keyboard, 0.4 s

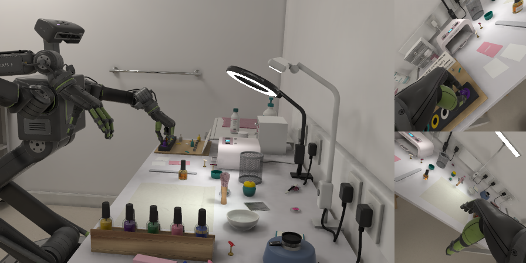R -299 251 1115, 0 100 0, 100 0 -9, 96, tips 15 -12 123, 21 106 124, 4 106 125, -13 107 122, -28 104 102. L -126 414 1695, 2 100 0, -97 2 26, 2, tips 15 -34 123, 16 -57 125, 7 -45 63, -10 -43 56, -22 -42 51. Base. Camera 455, 1 21 98, 100 -3 0

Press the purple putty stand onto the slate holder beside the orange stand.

R> d1 f1 L> d2 r15 x2
